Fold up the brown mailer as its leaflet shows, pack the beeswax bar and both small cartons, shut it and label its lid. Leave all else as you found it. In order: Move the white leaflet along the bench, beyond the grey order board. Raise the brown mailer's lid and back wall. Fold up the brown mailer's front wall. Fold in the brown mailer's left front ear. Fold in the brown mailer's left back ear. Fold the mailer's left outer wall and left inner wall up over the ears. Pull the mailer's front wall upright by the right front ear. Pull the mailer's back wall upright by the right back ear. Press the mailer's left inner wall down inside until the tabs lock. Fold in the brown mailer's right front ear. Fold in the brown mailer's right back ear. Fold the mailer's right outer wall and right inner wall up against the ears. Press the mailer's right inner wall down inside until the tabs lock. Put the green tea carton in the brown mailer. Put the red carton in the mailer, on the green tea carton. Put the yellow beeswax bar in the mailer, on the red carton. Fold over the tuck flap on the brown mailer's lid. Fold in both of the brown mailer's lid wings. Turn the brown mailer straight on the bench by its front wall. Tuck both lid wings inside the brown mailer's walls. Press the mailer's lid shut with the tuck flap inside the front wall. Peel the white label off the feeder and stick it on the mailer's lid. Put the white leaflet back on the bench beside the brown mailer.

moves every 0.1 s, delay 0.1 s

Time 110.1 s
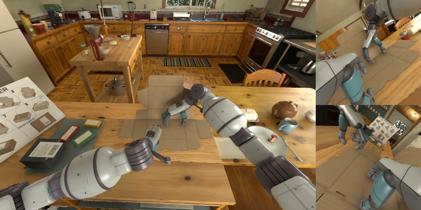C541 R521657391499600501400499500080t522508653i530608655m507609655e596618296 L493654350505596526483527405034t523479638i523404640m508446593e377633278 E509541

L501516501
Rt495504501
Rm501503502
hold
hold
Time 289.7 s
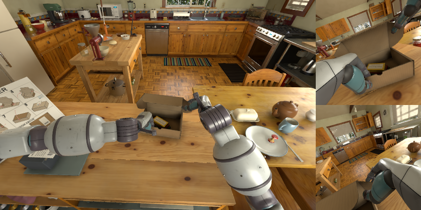C541 R534618385449563558575500566026t521535653i530581655m506582655e595647254 L485651370521596518493520402000t521452653i529435653m506433654e360590303 E509541

R480505489504518502500e454519493
R478504493504518502500e454515499
R476502498503516502500m501496499e465507509
R475501503502513501500e479499519
R478499507501508500500i500496499m500496498e493493524
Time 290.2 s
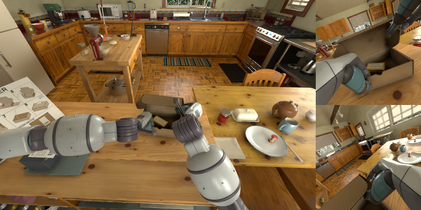C541 R526619382467557575592500540028t521535653i530585655m506582655e575655252 L485651370521596519493521402000t521452653i529435653m506433654e360590303 E509541

R482498508i500494499m500497499e496493520
R490499506i500492498m499500500e497496511
R496500501i500491498m500502501
R506499496i500491498
R515497494500498500500i500491498
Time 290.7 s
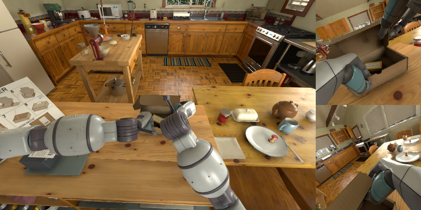C541 R521618384471556577594500535026t522535653i530583655m506580654e572653259 L485651370521596519493520402000t521452653i529435654m506435653e360590303 E509541

R521497497501494500500e530497489 L502501499
R524498501502489499500
R525498504503486498500i499498500
R523498504504485498500
R515498503i499501501
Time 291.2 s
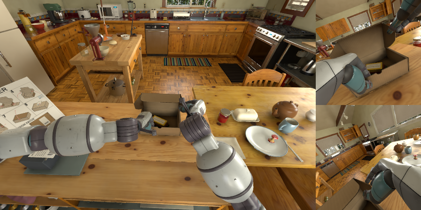C541 R530617384462555574588497547023t521535653i530576653m506581654e587651254 L485651370521596519493520402000t522452653i529435654m506435653e360590303 E509541

R505499501501496500500i500503501
Ri501504501 Lm500508496
hold
hold
Ri500501500
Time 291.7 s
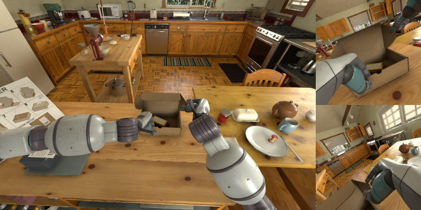C541 R534616384456554572584495555025t521535653i530580655m506581654e595648251 L485651370521596518493520402000t522452653i529434654m506435653e360591303 E509541

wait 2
Lt503478491i500514494m501506497
Lt501491497i500505498m500502499
Lt500501500i500499500m499500500
Lm500499500
Lt500501500
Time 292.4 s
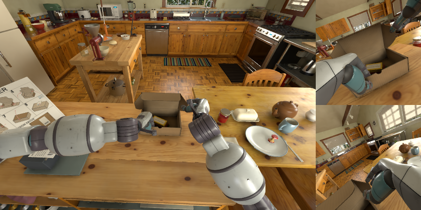C541 R534616384456554572584495555025t522535653i530581655m506581654e595648251 L485651370521596519493520402000t522453653i529433654m505434654e360591303 E509541

Li500499500m500499500
Lt500502500i500498500m500497500
Lt500507500i500493500m500491500
Lt500512500i501489500m500489500
Lt500512500i501488500m500487500
Lt500507501i501491501m500492501
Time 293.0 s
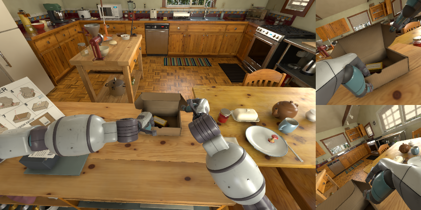C541 R534616384456554572584495555025t522535653i530581655m506581654e595648251 L485651370521596519493520402019t522463653i529424654m506424654e360591303 E509541

Lm500495501
hold
hold
L500498500501500500500
L500488497507500500500
L499476493514500499500e493500492
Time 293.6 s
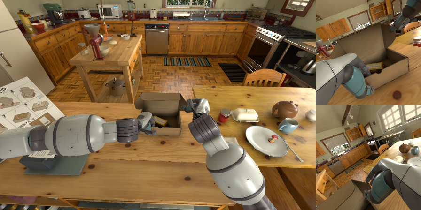C541 R534616384456554572584495555025t522535653i530581655m506581654e595648251 L485651370521596519493521402030t521468654i530417655m505417655e360591303 E509541

L496472491516499497500e490499489
R500500499 L492473492514497495500e488499486
L485479494508494491500e483497481
L477483496503492487500e478493477
L472487496499491485500e475489474
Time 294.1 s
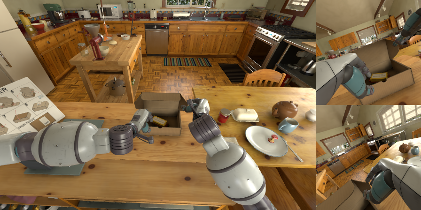C541 R534616384456554572583495555025t522535653i530581655m506581654e595648251 L483639368525588539497541409030t521468654i530417655m505417655e355590297 E509541

L471488496498491484500e476487474
R500498500 L472487497498491484500
L473489497497491484500
L475489501497491484500
L477490506497491484500
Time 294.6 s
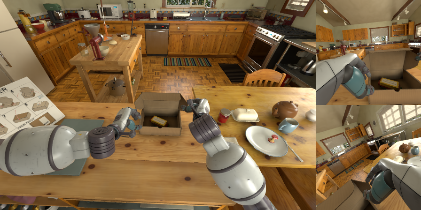C541 R534616384456554572583495555025t522535653i530581655m506581654e595648251 L468630366543579544526535410030t521468654i530417655m505417655e343583283 E509541

L481491512498491484500
L485492518498490484500
L489494523497490484500
L492494526497491484500e502501503
L492494527498491484500e503502505
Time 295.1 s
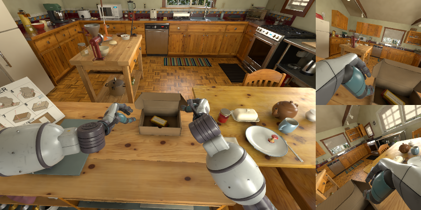C541 R534616384456554572584495555025t522535653i530581655m506581654e595648251 L460625372556567548547522415030t521468654i530417655m505417655e338580278 E509541

L492494526498491485500
L495497517498494490500
L498497507500497496500
hold
hold
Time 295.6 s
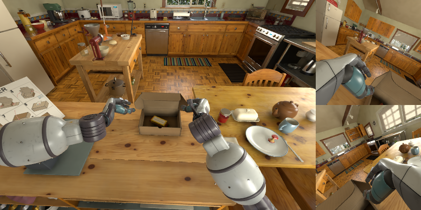C541 R534616384456554572584495555025t522535653i530581655m506581654e595648251 L457622383564555554562506421030t521467654i530417655m505417655e340581279 E509541

hold
hold
hold
L500500499
hold
hold
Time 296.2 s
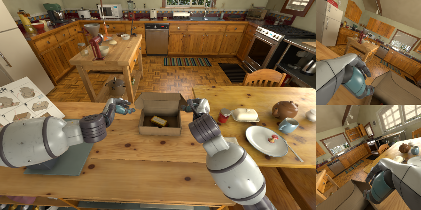C541 R534616384456554572584495555025t522535653i530581655m506581654e595648251 L457622383564555554562506422030t521468654i530417655m505417655e340581279 E509541

hold
R503501504499493499500t500502500i500496500m500497500e518490500 L502499502t500494500i500504500m500503500
R505501507499487499500t500504500i500494500m500495500e532482501 L504498505499499500500t500492500i500506500m500505500
R507500509499485499500i500499500m500495500 L506497507t500492500i500506500m500505500
R506503508498486499500t500503501i500502500m500495500 L507498508t500493500i500506500m500505500
R502499509499491499500t500503501m500495500 L509495512500500501500t500494500i500506500m500505500
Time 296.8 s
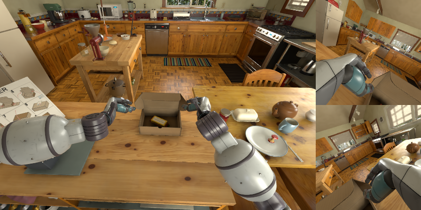C541 R535617386447556564575495566018t522538653i530577655m506576654e604643252 L458622385563555554563505422019t522461654i530422655m506421655e341582281 E509541

R497497510500496500500t500504500m500495500 L511495515t500494500i500506500m500505500
R494498510t500506500m500495500 L513496518t500494500i500507500m500506500
R494498510t500506500m500495500 L513496517t500494500i500507500m500506500
Rt500505500m500498500 L509497511t500495499i500507499m500506499
R499500502t500505500m500501500 Lt500499499i500502499m500506500
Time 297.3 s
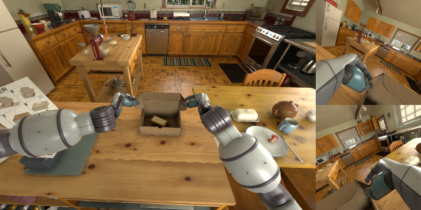C541 R533616391443557559569495572010t522544654i530580655m506569655e607640256 L464620392563556554562506422002t522453654i530430656m506429655e347587288 E509541

Rt499505500 Lt500492498i500506498m500501500
Rt500502499i500497499m500498499 Lt501485496i500510497m501501499
Rt500508497i500493498m500495498 L500500500t502478493i499514495m501503497
Rt502513494i500489497m500492497 Lt502479492i499515494m501505497
Rt502515494i499490497
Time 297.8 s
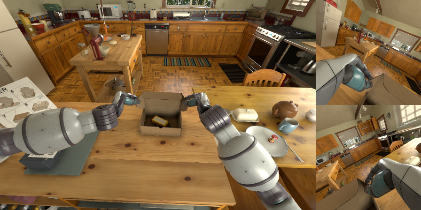C541 R533616392443556559569495572003t522549653i530577654m506569655e606640256 L465619393563556555563506422000t522450654i530431656m506432654e348587289 E509541

Rm501493497
R499500499m501493497 L501500499500499500500
R494501497501506502500i500496499 L505501497501495498500e506507505
R487502494503513504500 L510502494503492496500e513516507
R482503493505516505500 L514504492504490495500e519525509
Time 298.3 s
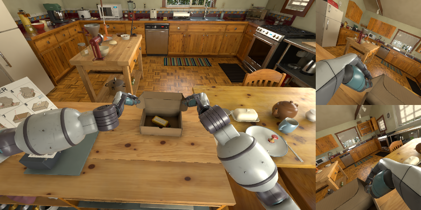C541 R532616391444556561571495570000t522551652i529572653m506569654e604642256 L465619393561555557565506424000t522450654i530432656m506432654e348588290 E509541

R480504492506516505500e454525492 L515505491505489495500e523529509
R481507490506513504500e461521487 L516508489505491496500
R483510489506509503500 L515510488506493497500
R487508492504504501500t499513495i500493497 L512508491
Rt500514495
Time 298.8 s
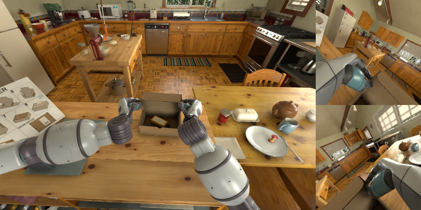C541 R527618387459545579587494549001t524551652i529575654m506571655e584653250 L470622389553545572578507438000t523451654i530429656m506433654e358601292 E509541

R494503501500498501500
hold
R494505500500498501500 L505503499500503500500
R494509495501500501500 L504509494501505500500
R494515489503502501500 L503516489502508500500t499480492i500519493m500504498
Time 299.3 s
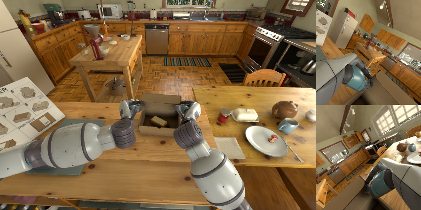C541 R526618386461543581588493546002t524551652i529576653m506571655e582655248 L471622388552543574580508440001t524451654i530428656m506432654e359603292 E509541

R494519486504501501500 L502520486504507500500
R494521487505500500500e501507474 L503522487505505500500e496512482
R496522489506499500500e504505474 L504523490506504499500e500520479
R496523491506498500500e504504474 L505525492506503499500e503525476
R496524492506498500500e502503475 L504526492506503500500t499478492m500502499e505527475
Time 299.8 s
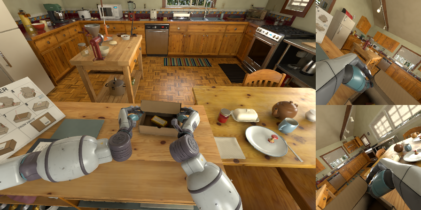C541 R525626380465536587590488541002t523551652i530575653m506572656e580658236 L470630382556536575576513437001t523452654i531428656m506433653e356608284 E509541

R495522493506498500500e501502479 L503524493506502500500e506524476
R496516496 L503518496e504515485
R496507500501498500500 Le502506495
hold
hold
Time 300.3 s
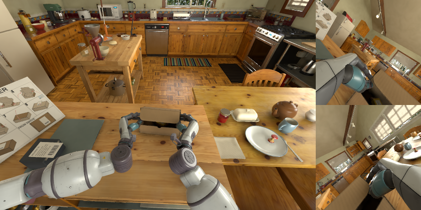C541 R525633377465528589590484540002t523551652i529576653m506572656e580660227 L470638379556528578576518438001t523452654i532428656m506433653e359618274 E509541

hold
Lt499484495i498515495m500501500
Lt500494499i499505499e500501498
Lt500501500i500499500m500499500
L502503500499502501500e500502496
R497502501t502514495i500492499m500489495 L501502501t499500499m500498500
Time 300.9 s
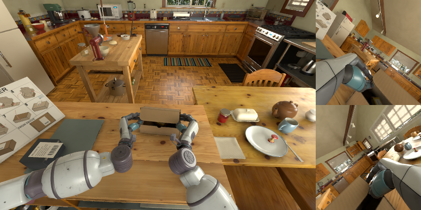C541 R525633377465528589590484540002t523551652i529575653m506572656e580660227 L471638379557528577576517437004t524454655i531425657m506434653e359619273 E509541

Lt499500499i500501499m500498500
Lt499502499i500499499m500496500
Lt498506499i500497498m500493500
Lt498510499i499495498m500490501
Lt498511500i499493498m500488501
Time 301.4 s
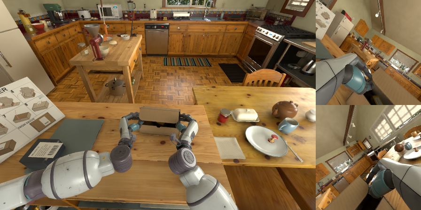C541 R524633377465528589590484541001t523551653i530575654m505570655e580660227 L471639379558529576575518437009t523456654i531423656m506430653e359619272 E509541

Lt499509500i498492498m500489501
Lt500504500i498493498m500494500
Li499496499m500498500
Li500501501
Li501503502
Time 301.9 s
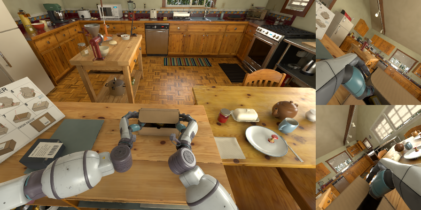C541 R524633377464528589590484541000t524551652i530574654m505569655e580660227 L471639379558529576575518436034t521468653i529412653m506415654e359619273 E509541

Li501504501e501503496
Li500503501
L500500500i500503500e502507492
L499501498i500504500e502509488
L494502486e496507480
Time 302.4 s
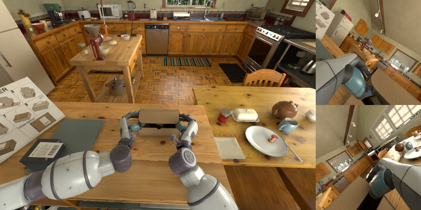C541 R524633377464528589590484542000t524551652i530574654m505569655e581659227 L471639379558529576575518436033t521468653i530414655m506415654e359621271 E509541

L488501476
L477498475
L468492482i500499500e475483471
L463487492500501502500e474480468
Rt500514494m501493497 L464483500498503504500e475477473
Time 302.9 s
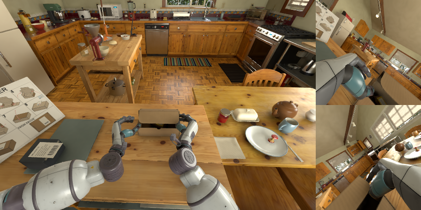C541 R524633376464528589589484542000t524551652i530574654m505568654e581659227 L462637369558530576575518436031t522468653i530417655m506415654e352618259 E509541

L475476511497505508500i500499500e478472492
L487474519495507512500
L496470525493508514500
L500471526492509515500
L504471523492509516500
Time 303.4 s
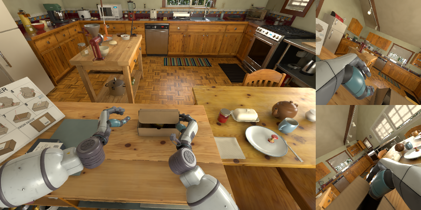C541 R524633377464528589590484542000t525551652i530574654m506568654e580659227 L451626375559544568565524428032t522468653i530416655m506415654e341602258 E509541

L508472520493509516500
L517475514493509515500
L525478509492509515500
L531480504492509516500e516494539
L533480502492510516500e520496542
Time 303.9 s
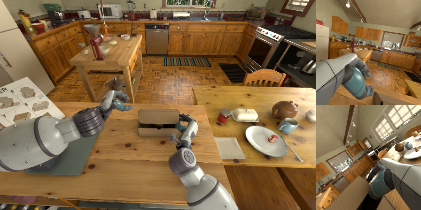C541 R524633377464528589590484541000t525551652i530573654m506568654e580659227 L457614384553568550545528415032t522468653i530416655m506415654e342592274 E509541

Rt498514495m501494498 L535484501492510516500e525500543
L536490500492510516500e530503544
L537493500493509515500e533503543
L537500498492509515500e536503542
L538504497492509516500e539502542
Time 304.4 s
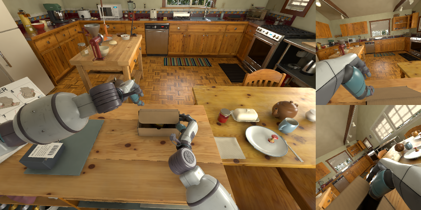C541 R524633376464529589590484541000t525551652i530573654m506568655e580659227 L475608383537587532522525406032t522468653i530416655m506415654e355592297 E509541

L538506497492509516500e541501541
L538506497492509515500e543499539
L538506497492509515500e545497537
L539507496493509515500e545490536
L536509496493509514500e541486533
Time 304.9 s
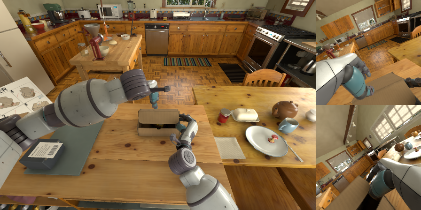C541 R524633376464529589590484541000t524551652i530573654m506568655e580659227 L494611381515598514500514401032t522468653i530416655m506415654e377592318 E509541

L525515494495506510500e528494519
L512521492497503506500e514504506
L503516493
hold
hold
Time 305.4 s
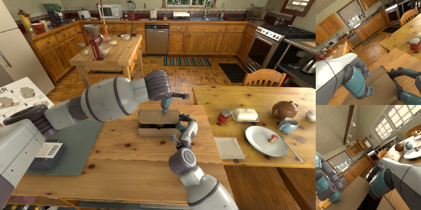C541 R524633376464528589590484542000t525551652i530573654m506568655e580659227 L504618378500600505489505401032t522468653i530416655m506415654e390591327 E509541

hold
hold
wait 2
L500500501
hold
hold
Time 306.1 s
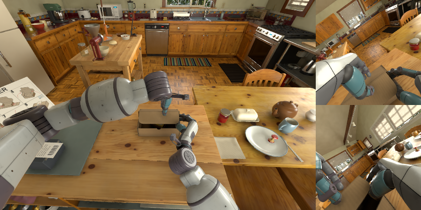C541 R524633376464529589589484542000t524551652i530573654m506568655e580659227 L504619377500600505489505401032t522468653i530416655m506415654e390591326 E509541

hold
Rt499507498i500497499m500497499 L499501499500499500500
R500501500t500499500i500499500m500499500 L499502497500498500500
Ri500501500m500501500 L499504496500497500500
R501501500 L499504497500496500500
Rt499500500i500501500m500502500 L499504497500496500500
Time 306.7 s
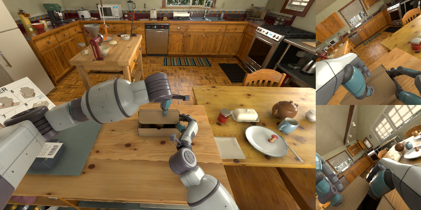C541 R524633376463528589589484542002t525549653i530575654m506569655e581659227 L504620376500600505493505400032t522468653i530416655m506415654e390591326 E509541

R501500499t499499500i500501500m500502500 L499503497500497500500
R501501496t499495500i500505500m500505500 L499503497500497500500
R502501491t498487499i500509500m500510499 L499502497500497500500
R503502484t497484500i500512501m500512500 L500502498
R507502478i500509501m500510500e510499480
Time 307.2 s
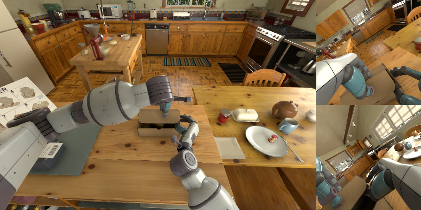C541 R525634374463529589589484542018t523541652i530582654m506577654e581659225 L503621375500600506499506400033t522468653i530416655m506415654e391593326 E509541

R518501478e520495478 Lm500501500
R531498484i500501500e530490480
R539497492499499500500i500499500e537485486 Lm499502500
R539498500497497499500i500498500e542482495
R530498516494493497500i500497500e545478515
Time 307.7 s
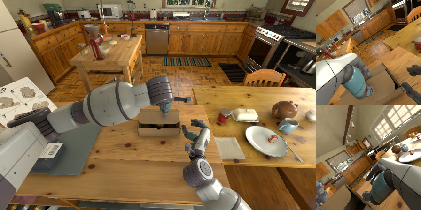C541 R538634366463530588589485543034t522531653i530588655m506585655e593656215 L503621375500600506498506400032t522468653i530416655m506415655e391593326 E509541

R519498531491489495500i500497500e547473535
R513497541489487494500e547468548
R511499543488486494500e546463551
R510499543488485494500e542458552 Lm501501500
R510498543488485494500e537455552
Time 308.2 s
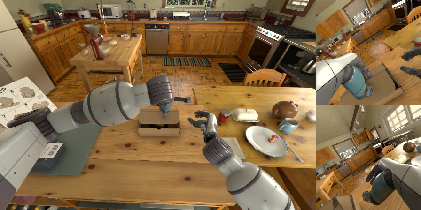C541 R546634382449547572576486563033t521531653i530584655m506585655e616641232 L503621375500600506498506400032t522468653i530416655m505416654e391593326 E509541

R506500542488485494500e530455551
R502503542488485494500e522457551
R497507541488485494500e513461552
R493510541488485494500e505464552
R489513540488485494500e497466552
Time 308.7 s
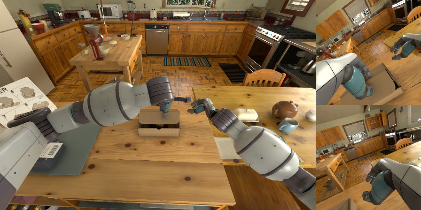C541 R546637403440565546556494583033t521531653i530584655m506585655e629620259 L503621375500600506499506400032t522468653i530416655m506416654e391593326 E509541

R487512539488485494500
R483513535488485493500
R478513529488486493500 Lm499500500
R471511519489486494500
R465511511489486494500
